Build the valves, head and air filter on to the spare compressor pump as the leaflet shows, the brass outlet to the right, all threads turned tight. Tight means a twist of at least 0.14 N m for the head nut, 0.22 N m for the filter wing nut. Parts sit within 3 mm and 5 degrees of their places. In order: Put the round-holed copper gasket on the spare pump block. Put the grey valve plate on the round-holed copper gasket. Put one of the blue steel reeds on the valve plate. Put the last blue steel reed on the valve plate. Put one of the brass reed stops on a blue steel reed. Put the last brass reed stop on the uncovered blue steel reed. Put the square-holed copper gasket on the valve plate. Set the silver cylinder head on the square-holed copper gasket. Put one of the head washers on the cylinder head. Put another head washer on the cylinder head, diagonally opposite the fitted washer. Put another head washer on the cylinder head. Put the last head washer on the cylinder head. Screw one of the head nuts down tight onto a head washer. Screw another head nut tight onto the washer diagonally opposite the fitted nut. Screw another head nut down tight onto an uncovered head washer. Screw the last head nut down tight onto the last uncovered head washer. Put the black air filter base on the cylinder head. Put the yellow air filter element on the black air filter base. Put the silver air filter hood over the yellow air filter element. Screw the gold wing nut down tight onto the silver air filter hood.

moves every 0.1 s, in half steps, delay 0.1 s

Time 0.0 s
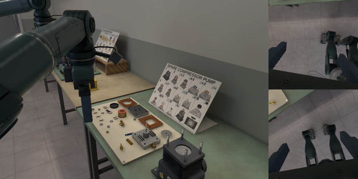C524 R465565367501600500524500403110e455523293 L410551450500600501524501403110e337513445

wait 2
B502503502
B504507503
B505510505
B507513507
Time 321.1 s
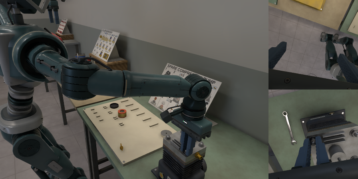C524 R539606370499600500449500586012e465541360 L371526580499600501559501420110e306489548

R504500502499614497500
R504500500499614497500
R504500500499614497500
R503500499499614497500
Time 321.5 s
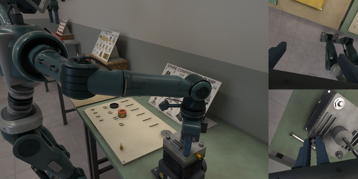C524 R539606371499600501537500593012e465541360 L371526580499600501559501420110e306489548

R503500499498612499500
R503500499498614499500
R503498499498614499500
R503498499498614499500
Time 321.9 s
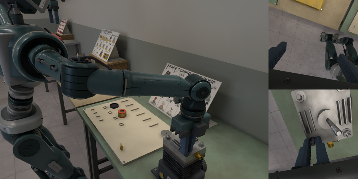C524 R539606371500600501592500538012e465540360 L371526580499600501559501420110e306489548

R503498499498614499500
R503498499498614499500
R503498499498612499500
R501498498498612499500
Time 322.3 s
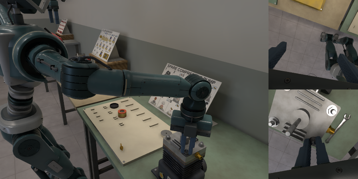C524 R539606371500600501595500469012e465540360 L371526580499600501559501420110e306489548

R501498498498614499500
R501498498498590499500
R500498500498546499500
hold
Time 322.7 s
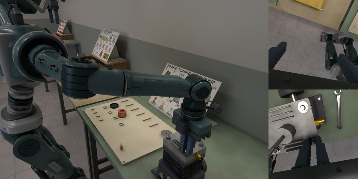C524 R539606371500600500545500411012e465540360 L371526580499600501559501420110e306489548

hold
R500498500500500500500
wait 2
R500498500500500500510
R500498500500500500505
hold
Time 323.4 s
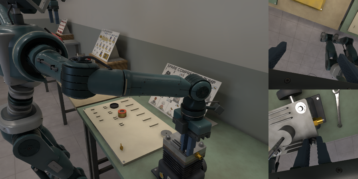C524 R539606371500600500543500410016e465540360 L371526580499600501559501420110e306489548

hold
R500498500500492500500
R500490500500476500500
R500486500500448500500
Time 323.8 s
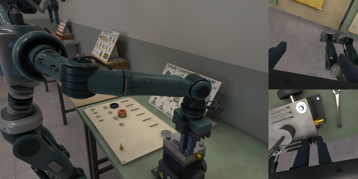C524 R539605370500600500545500411017e465540360 L371526580499600501559501420110e306489548

R500492500500416500500
R500498500502394501500
R500502500502386501500
R500500500500384500500
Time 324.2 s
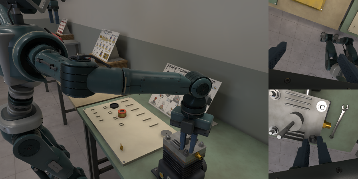C524 R539604370500600500584500446017e465540360 L371526580499600501559501420110e306489548

R500500500500384500500
R500500500500384500500
R500502500499384502500
R500500500499384502500
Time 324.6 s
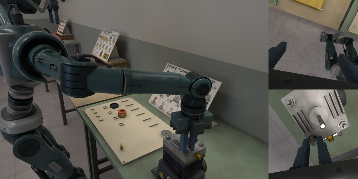C524 R539604370500600500593499536017e465540360 L371526580499600501559501420110e306489548

R500500500502386501500
R500500500502384501500
R500500500500384500500
R500500500500386500500
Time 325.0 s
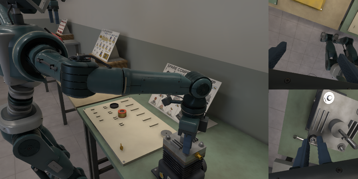C524 R539604370500600500547500588017e465540360 L371526580499600501559501420110e306489548

R500500500500386500500
R500500500502386501500
R500500500502386501500
R500500500500384500500
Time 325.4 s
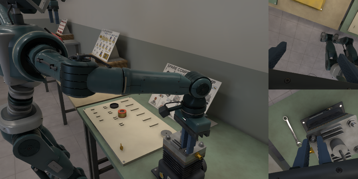C524 R539604370500600500458500591017e465540360 L371526580499600501559501420110e306489548

R500500500500384500500
R500500500500384500500
R500500500502384501500
R500500500499384502500
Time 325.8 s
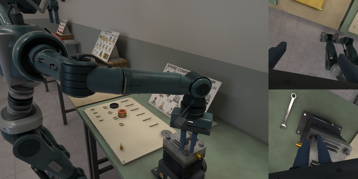C524 R539604371501600500405500530017e465539360 L371526580499600501559501420110e306489548

R500500500499386502500
R500500500500386500500
R500500500502386501500
R500504500502400501500
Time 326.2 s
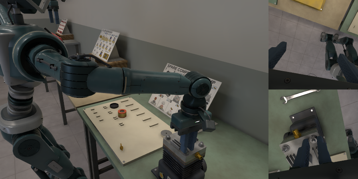C524 R539604370500600500413500451017e465539360 L371526580499600501559501420110e306489548

R500516500500428500500
R500518500500460500500
R500510500500484500500
R500502500500496500500
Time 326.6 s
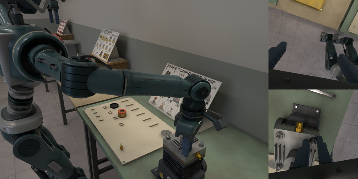C524 R539606370500600500443500418017e465540360 L371526580499600501559501420110e306489548

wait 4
R500502500
hold
hold
hold
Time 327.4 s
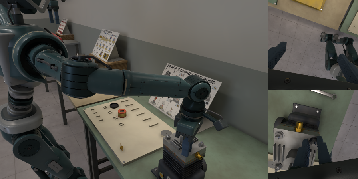C524 R539607370500600500444500417017e465540360 L371526580499600501559501420110e306489548

R500500500500500500483
hold
hold
hold
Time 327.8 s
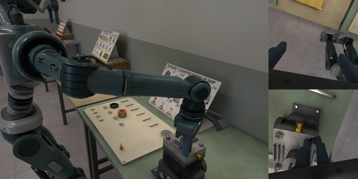C524 R539607370500600500444500417012e465540360 L371526580499600501559501420110e306489548

R501500503500508500500
R501500503500544500500
R501500503500586500500
R502500501500608500500
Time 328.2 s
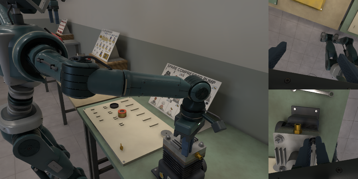C524 R539607370500600500428500430012e465540360 L371526580499600501559501420110e306489548

R501500503500614500500
R501500503499614497500
R501500503499616497500
R501500503500614500500
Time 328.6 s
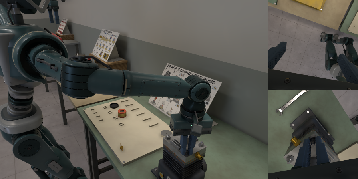C524 R539607370500600500400500503012e465540360 L371526580499600501559501420110e306489548

R502500501500614500500
R502500501501614498500
R504500502499616497500
R504498502498614499500
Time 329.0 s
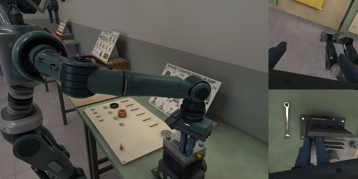C524 R539607370500600500426500568012e465540360 L371526580499600501559501420110e306489548

R504498502498614499500
R504498502499614497500
R504498502499614497500
R504498502499614497500
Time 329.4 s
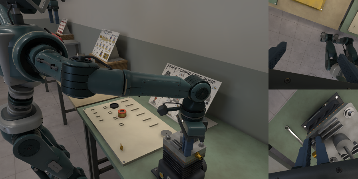C524 R539607370500600500509500600012e465540360 L371526580499600501559501420110e306489548

R504498502499614497500
R504498502498614499500
R504498502500610500500
R502498501501590498500
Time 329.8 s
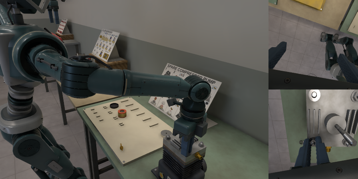C524 R539607370499600500578500562012e465540360 L371526580499600501559501420110e306489548

R502498501499568497500
R502498501498556499500
R502498501500552500500
R502498501500552500500
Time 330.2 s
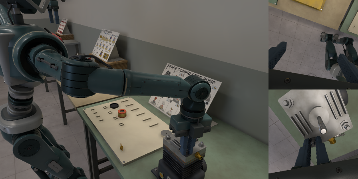C524 R539607370500600500597500523012e465540360 L371526580499600501559501420110e306489548

R502498501500550500500
R502498501501532498500
R502498501501514498500
hold
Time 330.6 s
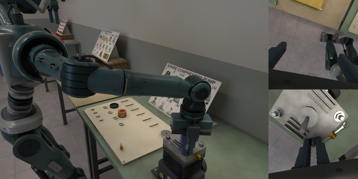C524 R539607371500600501600500492012e465540360 L371526580499600501559501420110e306489548

hold
R502498501500502500540
R502498501500500500540
R500500500500500500540
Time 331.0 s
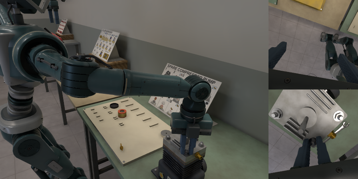C524 R539606371500600501600500491020e465540360 L371526580499600501559501420110e306489548

R500500500500500500540
R500500500500500500535
hold
hold
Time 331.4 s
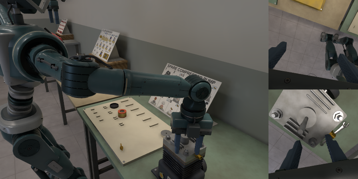C524 R539606371500600501600500491056e465540360 L371526580499600501559501420110e306489548

hold
R500496500
R500478500
R501452498
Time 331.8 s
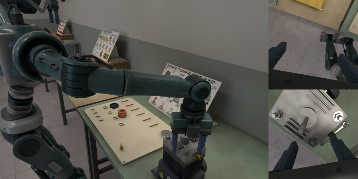C524 R539606371500600501600500491068e465540360 L371526580499600501559501420110e306489548

R500420500
R499400502e499500497
R494392515498498499500e500506500
R486402535500496500500e504506502
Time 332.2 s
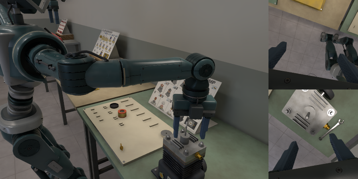C524 R539591371500600501600500491068e465538360 L371526580499600501559501420110e306489548

R471434564499490502500
R457470590499484502500
R450502603499482502500
R449520604502484501500
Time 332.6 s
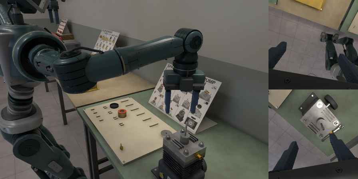C524 R533577385501600499600499499068e464536359 L371526580499600501559501420110e306489548

R452534604502482501500
R453542602501482503500
R453546602501482503500
R454546600502482501500
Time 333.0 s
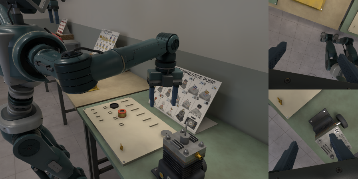C524 R523583406500600499599500512068e464537359 L371526580499600501559501420110e306489548

R454546600502482501500
R454546600502484501500
R454546600502484501500
R455544598500482500500
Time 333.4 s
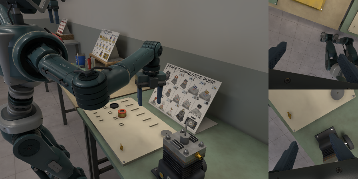C524 R513592427500600500597500524068e470550365 L371526580499600501559501420110e306489548

R455544598500482500500e536566560
R455544598500482500500e534552563
R455544598502482501500e532542567
R455546598502482501500e531538571
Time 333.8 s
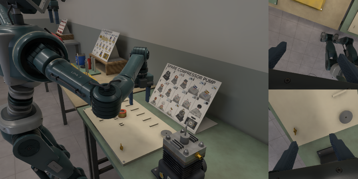C524 R503602448500600500593500536068e478564377 L371526580499600501559501420110e306489548

R455546598500482500500e527542578
R455544598500484500500
R455544598502484501500
R455544598502482501500
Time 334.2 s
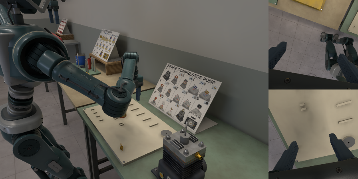C524 R494611468500600500588500547068e483573393 L371526580499600501559501420110e306489548

R455544598500482500500
R455544598500482500500
R455544598500484500500
R455544598503484499500
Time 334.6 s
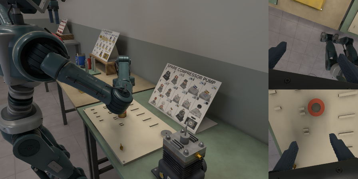C524 R484620489499600499581501558068e484582413 L371526580499600501559501420110e306489548

R455544598503482499500
R455544598502482501500
R456544599500482500500
R457542597501484498500
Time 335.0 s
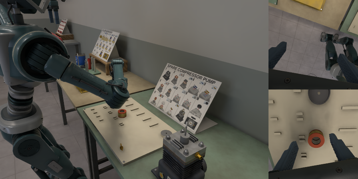C524 R474629509499600500574501568068e480587432 L371526580499600501559501420110e306489548

R458540593503484499500
R461538586502486501500
R471530568502488501500
R480520546503492499500
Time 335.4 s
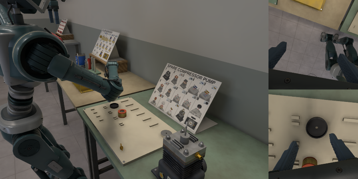C524 R466637528499600499566501576068e473588451 L371526580499600501559501420110e306489548

R491510522
hold
R502500501500500500500
hold
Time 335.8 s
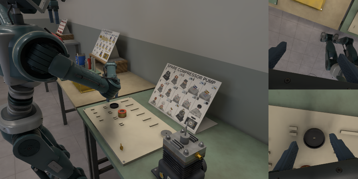C524 R464639532500600500564500577068e470587456 L371526580499600501559501420110e306489548

hold
R507518490
R515536485
R515546485
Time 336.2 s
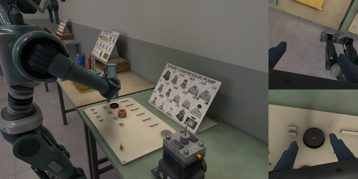C524 R465642531500600500563500577068e470588456 L371526580499600501559501420110e306489548

R508544493
R502536496
R500524500
hold
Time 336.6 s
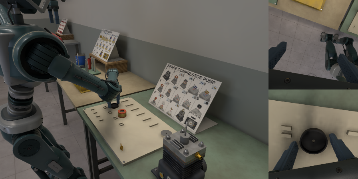C524 R466650530500600500564500577068e469590454 L371526580499600501559501420110e306489548

hold
R500500500
hold
R500500500500500500497
hold
